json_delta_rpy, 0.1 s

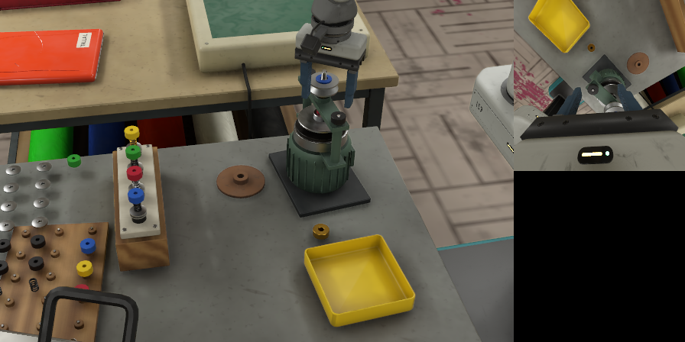R 570 119 268, 1 1 -100, 82 -57 0, 68. Base. Camera 920 1184 1020, -16 -75 -64, -98 21 0

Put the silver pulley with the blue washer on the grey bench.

{"arm": {"position": {"x": -4.3, "y": -20.5, "z": 8.0}, "rotation": {"roll": 0.0, "pitch": 0.1, "yaw": -5.5}}}
